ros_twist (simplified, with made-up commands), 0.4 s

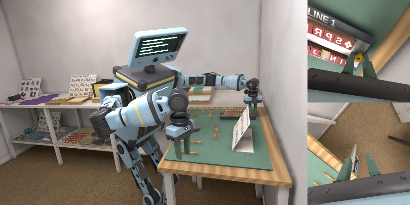R 541 -373 214, 0 1 -100, -14 -99 -1, 36. L 519 569 48, 1 -1 -100, 82 57 0, 20. Base. Camera 941 -953 633, -64 71 -29, 76 64 -11

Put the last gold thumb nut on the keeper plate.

right_twist: {linear: {x: 0.000, y: 0.000, z: 0.000}, angular: {x: 0.00, y: 0.00, z: 0.00}}
right_gripper: {position: 0.036}
left_twist: {linear: {x: 0.000, y: 0.001, z: -0.001}, angular: {x: 0.01, y: -0.01, z: -2.17}}
left_gripper: {position: 0.000}
cmd_vel: {linear: {x: 0.000, y: 0.000}, angular: {z: 0.000}}
